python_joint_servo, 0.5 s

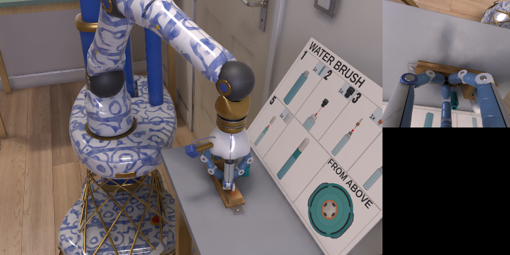R joints -20 27 19 87 -9 68 -129, 469 270 23, 0 -1 -100, -98 18 0, 10, tips 0 -12 133, 12 7 134, -12 7 133. Torso joints 320. Base. Camera 1104 88 633, -80 13 -58, 15 99 1
arm.servo_j([-0.348, 0.467, 0.327, 1.525, -0.162, 1.180, -2.252])
arm.gripper.move(0.010)
arm.move_thumb(0.000, -0.012, 0.133)
arm.move_index(0.012, 0.007, 0.134)
arm.move_middle(-0.012, 0.007, 0.133)
torso.move(0.320)
base.move(0.000, 0.000, 0.000)

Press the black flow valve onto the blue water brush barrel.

arm.servo_j([-0.347, 0.457, 0.331, 1.503, -0.158, 1.211, -2.255])
arm.gripper.move(0.000)
arm.move_thumb(0.000, 0.005, 0.118)
arm.move_index(-0.012, -0.007, 0.109)
arm.move_middle(0.012, -0.007, 0.110)
